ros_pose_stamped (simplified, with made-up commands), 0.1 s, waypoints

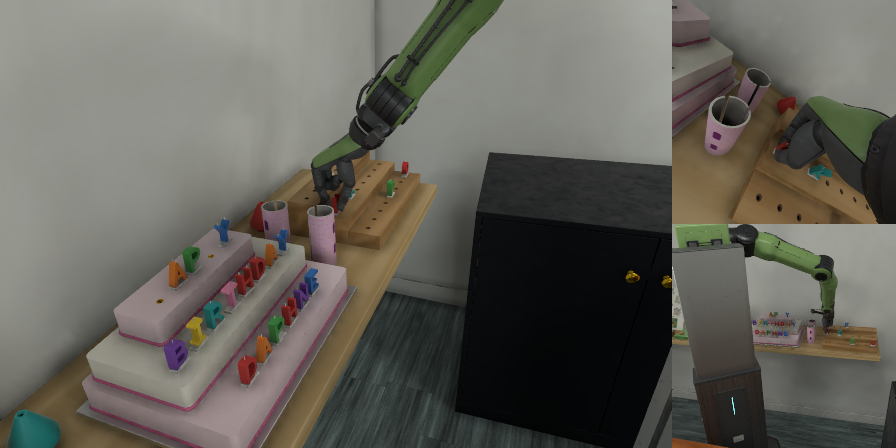R 208 -622 76, 0 0 -100, 84 -54 0, 0, tips 15 35 124, 16 56 125, 7 43 71, -10 40 63. Base. Camera 333 184 478, -14 -87 -48, -98 18 -4
pose: {position: {x: 0.2077, y: -0.6216, z: 0.0764}, orientation: {x: -0.877, y: -0.480, z: -0.001, w: 0.000}}
gripper: {position: 0.0000}
thumb: {thumb_x: 0.0152, thumb_y: 0.0351, thumb_z: 0.1239}
index: {index_x: 0.0161, index_y: 0.0560, index_z: 0.1253}
middle: {middle_x: 0.0067, middle_y: 0.0433, middle_z: 0.0714}
ring: {ring_x: -0.0100, ring_y: 0.0402, ring_z: 0.0629}
base: {forward: 0.0000, left: 0.0000, turn_left: 0.000}

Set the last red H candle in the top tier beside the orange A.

pose: {position: {x: 0.2086, y: -0.6221, z: 0.0892}, orientation: {x: -0.877, y: -0.480, z: 0.002, w: 0.006}}
thumb: {thumb_x: 0.0160, thumb_y: 0.0431, thumb_z: 0.1216}
index: {index_x: 0.0171, index_y: 0.0487, index_z: 0.1235}
middle: {middle_x: 0.0067, middle_y: 0.0433, middle_z: 0.0684}
ring: {ring_x: -0.0100, ring_y: 0.0402, ring_z: 0.0600}
base: {forward: 0.0000, left: 0.0000, turn_left: -0.001}
